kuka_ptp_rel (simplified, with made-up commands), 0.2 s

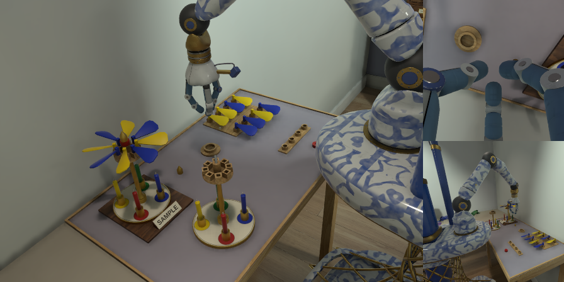R joints -15 34 13 95 -9 52 -59, 504 203 197, -1 0 -100, -1 100 0, 15, tips 0 -15 146, 13 8 145, -14 8 145. Torso joints 562. Base. Camera -209 798 761, 62 -52 -59, -69 -71 -10

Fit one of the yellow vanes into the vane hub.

PTP_REL {A1 7.63, A2 5.61, A3 4.29, A4 -5.93, A5 -4.55, A6 1.65, A7 -24.48}
GRIP(8.1)
SET_thumb({thumb_x 0.0, thumb_y -6.5, thumb_z 1.9})
SET_index({index_x 6.3, index_y 3.8, index_z 2.7})
SET_middle({middle_x -4.9, middle_y 3.1, middle_z 2.4})
